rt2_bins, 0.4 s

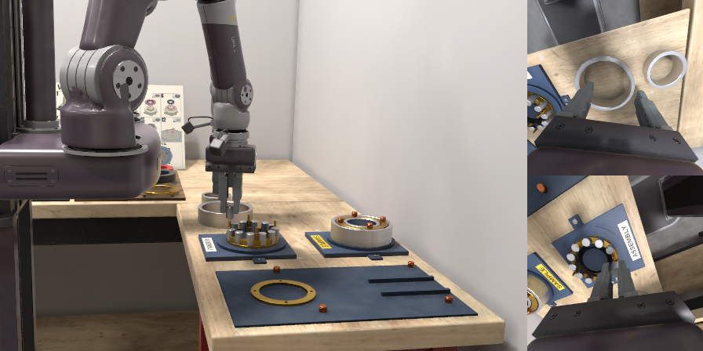R 291 21 85, 1 0 -100, -97 25 0, 15. L 309 237 80, 0 0 -100, 41 91 0, 73. Base. Camera 108 -1194 390, 20 96 -19, 98 -19 4

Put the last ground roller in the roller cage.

0 127 127 125 128 128 126 229 128 128 128 128 128 128 56 128 128 128
